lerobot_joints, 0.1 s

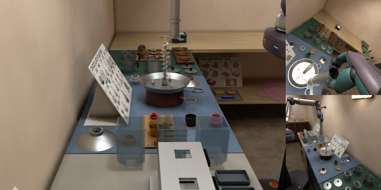R joints -46 37 -78 83 1 75 73, 512 -139 559, 0 0 -100, -14 -99 0, 30, tips 15 23 124, 24 68 125, 6 68 125, -10 43 56, -22 42 51. Torso joints 845. Base. Camera 658 1208 642, 0 -92 -39, -100 1 -1
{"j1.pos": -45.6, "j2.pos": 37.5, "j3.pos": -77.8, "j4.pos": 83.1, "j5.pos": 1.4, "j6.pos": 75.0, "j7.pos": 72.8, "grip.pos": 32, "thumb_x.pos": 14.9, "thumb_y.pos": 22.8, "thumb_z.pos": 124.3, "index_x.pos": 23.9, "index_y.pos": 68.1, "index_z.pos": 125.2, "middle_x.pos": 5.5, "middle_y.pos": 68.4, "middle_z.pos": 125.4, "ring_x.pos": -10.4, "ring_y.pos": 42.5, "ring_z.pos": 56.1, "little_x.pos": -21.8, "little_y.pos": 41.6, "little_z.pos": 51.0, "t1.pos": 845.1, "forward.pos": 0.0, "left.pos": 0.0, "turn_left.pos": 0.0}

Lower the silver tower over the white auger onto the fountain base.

{"j1.pos": -45.6, "j2.pos": 37.3, "j3.pos": -77.9, "j4.pos": 83.0, "j5.pos": 1.4, "j6.pos": 75.2, "j7.pos": 72.8, "grip.pos": 17, "thumb_x.pos": 17.4, "thumb_y.pos": 53.0, "thumb_z.pos": 114.0, "index_x.pos": 21.7, "index_y.pos": 51.9, "index_z.pos": 120.1, "middle_x.pos": 5.5, "middle_y.pos": 51.9, "middle_z.pos": 119.3, "ring_x.pos": -10.6, "ring_y.pos": 42.8, "ring_z.pos": 55.8, "little_x.pos": -21.1, "little_y.pos": 40.7, "little_z.pos": 51.6, "t1.pos": 845.1, "forward.pos": -0.1, "left.pos": -0.2, "turn_left.pos": 0.0}
